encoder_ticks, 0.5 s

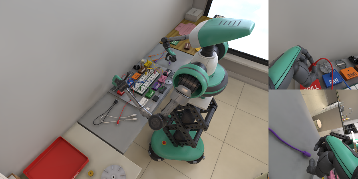R joints 59 60 -76 75 -77 106 -4, 363 -352 848, -6 43 -90, -99 -16 -1, 15, tips 17 26 106, 17 68 108, 7 44 74, -10 40 66, -22 39 59. L joints 13 40 -10 103 66 -48 22, 539 196 958, 13 -66 -74, -99 -2 -16, 2, tips 19 -35 107, 18 -57 107, 6 -45 63, -11 -43 56, -22 -42 51. Torso joints 317. Base. Camera -98 951 1942, 37 -55 -75, -83 -56 0
2719,2726,1184,2896,1171,3259,2006,15,17,26,106,17,68,108,7,44,74,-10,40,66,-22,39,59,2199,2505,1936,3224,2794,1508,2303,2,19,-35,107,18,-57,107,6,-45,63,-11,-43,56,-22,-42,51,317,0,0,2048

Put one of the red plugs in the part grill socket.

2719,2726,1184,2896,1171,3259,2006,15,17,25,106,17,68,108,7,44,74,-10,40,66,-21,39,59,2194,2448,1916,3113,2818,1521,2331,0,18,-41,104,20,-49,102,6,-45,62,-11,-43,56,-21,-42,51,317,0,0,2048
